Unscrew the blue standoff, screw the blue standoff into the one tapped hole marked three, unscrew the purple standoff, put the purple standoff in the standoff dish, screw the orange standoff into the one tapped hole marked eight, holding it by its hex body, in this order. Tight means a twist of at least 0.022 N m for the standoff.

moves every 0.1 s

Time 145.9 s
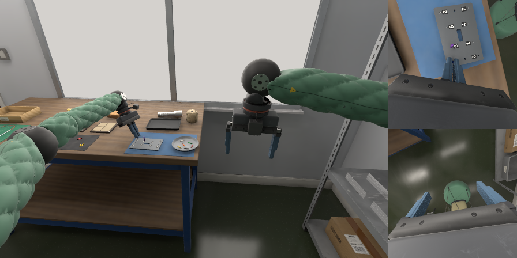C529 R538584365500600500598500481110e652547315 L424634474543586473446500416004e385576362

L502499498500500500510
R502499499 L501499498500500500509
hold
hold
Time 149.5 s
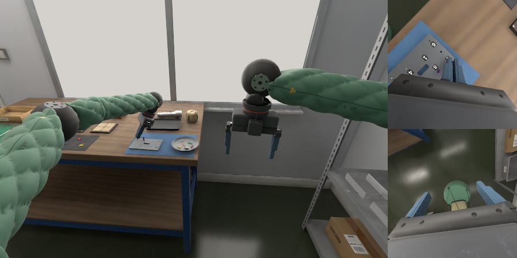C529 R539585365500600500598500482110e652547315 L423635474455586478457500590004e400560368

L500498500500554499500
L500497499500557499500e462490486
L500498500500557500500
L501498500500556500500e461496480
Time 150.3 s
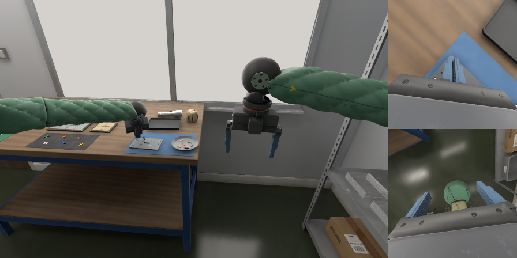C529 R539584366500600500598500482110e653547315 L424634475484587547595500532004e362550349

L501498499500542500500
L501498500500538499500e489512492
L500498500500536499500
L500498499501534500500
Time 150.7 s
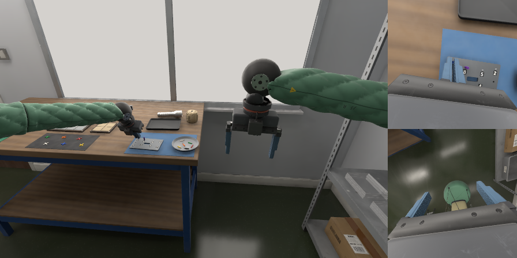C529 R539584366500600500598500482110e653548315 L425634475510587549598500480004e354553343

L501498499500533500500e502515502
L501498499500534500500
Re497502503 L501498499500534500500e508533507
L501498499500535500500e512545509
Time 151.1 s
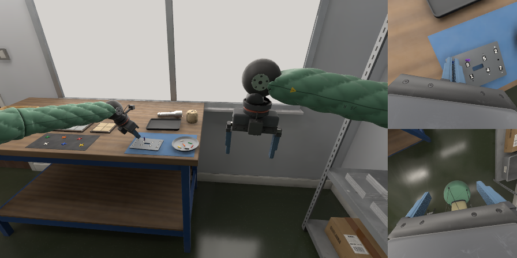C529 R539584366500600500598500482110e653548315 L425634475532587538577500436004e352561342

L501498498500538499500e519549512
L501498498500540499500e529545518
L501499497500542500500
L502499497501544501500
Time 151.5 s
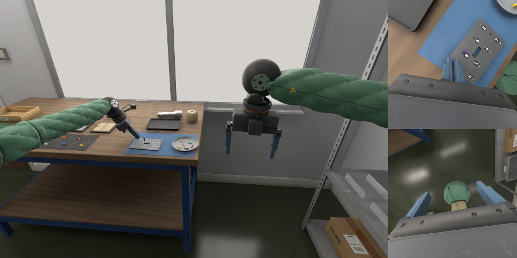C529 R539585366500600500598500482110e653547315 L425634474549586511522499403004e360577347

L502498498501546501500
L501498498500546500500
L501498498500545500500e576496539
L501498498501532501500
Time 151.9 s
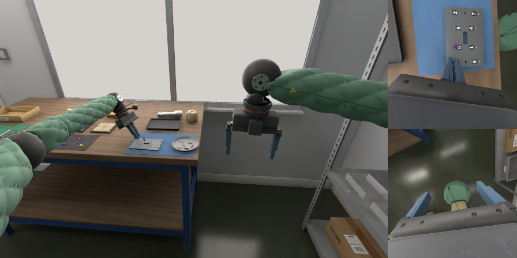C529 R539584365500600500598500482110e653547315 L424634474546586478457500410004e381577360

L502497498501514501500
hold
hold
hold
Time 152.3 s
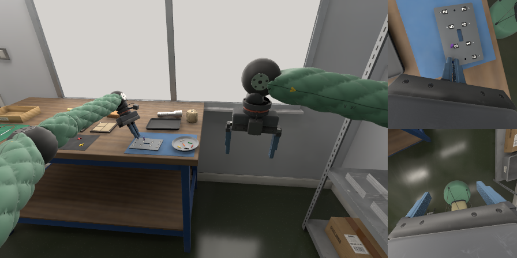C529 R539584365500600500598500482110e653547315 L424634474543586473446500416004e386576362

R501499499 L501498498
L502497498
R501499499 L502497498
hold
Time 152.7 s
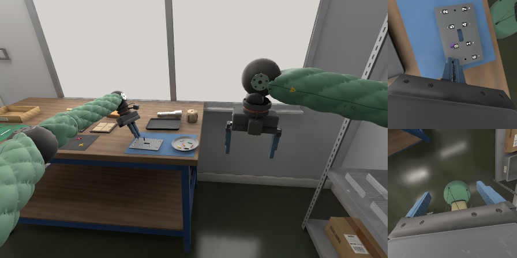C529 R539584365500600500598500482110e653547314 L425634474543586473446500416004e386576362

hold
L501497498500500500510
L501497498500500501509
hold
hold
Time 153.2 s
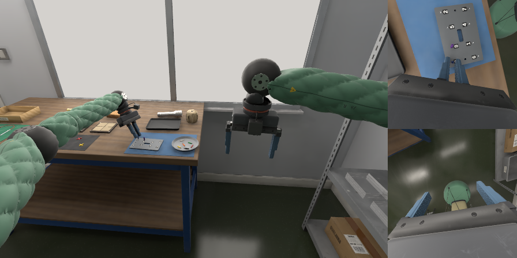C529 R539584365500600500598500482110e653547315 L425634474542587473446500416013e386575362

L501498498500499500500
L501499498501484500500
L501499499501466500500e467506483
L498498499500454500500e456501476
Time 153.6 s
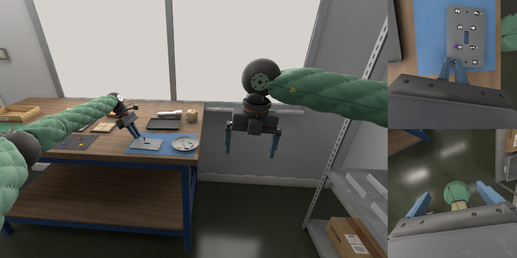C529 R539584365500600500598500482110e652547314 L425634474548587488476500403013e376576357

R500498498 L500495500500451499500
L501496500501451499500e464487478
R502499499 L502497500501455500500e474472484
L501496500501459500500
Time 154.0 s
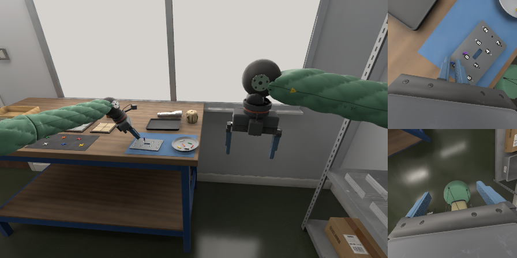C529 R539585366500600500598500482110e653548315 L426635475545587521542500409013e358569345

L500497499500461499500e489485492
L498499499500462499500
L500497500500465500500
L501497499500467500500
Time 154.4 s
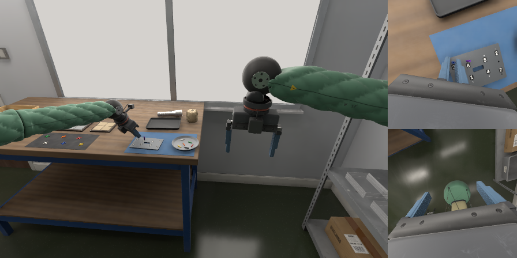C529 R539583366500600500598500482110e653547315 L425633475528587541583500444013e352560341

L501498498500466500500e511488510
L500498499500466500500e515484512
L501497499501466500500
L499499498500463501500e523492518
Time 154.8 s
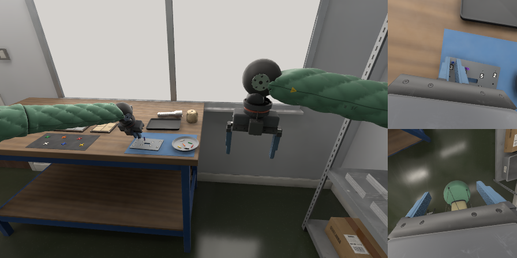C529 R539584366500600500598500481110e653547315 L424634475504586550600500491013e354554343

R500498499 L500497499500460500500
R500499499 L500497499500458500500e532496523
L499499498500452500500
L500497498500446501500e551501533
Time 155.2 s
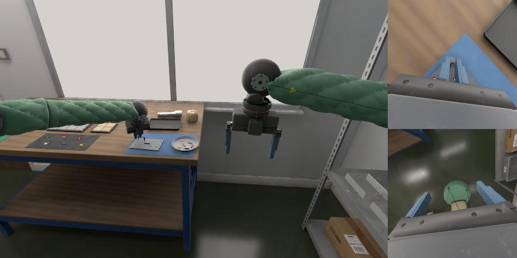C529 R539584366500600500598500482110e653547315 L424634475473587542584499555013e365551351

L501498497500444501500
L501497497500443500500e560512534
L500498497499443500500
L500497497500443500500e564519529
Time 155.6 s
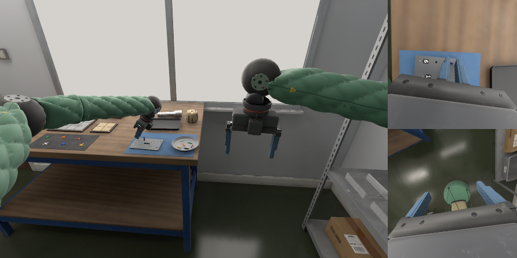C529 R539584365500600500598500482110e652547315 L423634475451587508516500599013e384553362

R500498498 L501499495500443500500
L502497496500446500487
L502499496499464500500
L501498497500486501500
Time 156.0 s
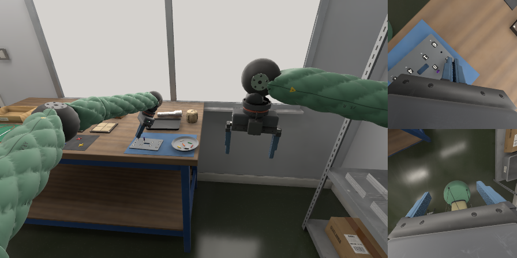C529 R538584365500600500598500482110e652547314 L423634474456587476454501589004e402561369

hold
L500498498500503500500
L500498499500521500500e499498500
L500498500500543500500
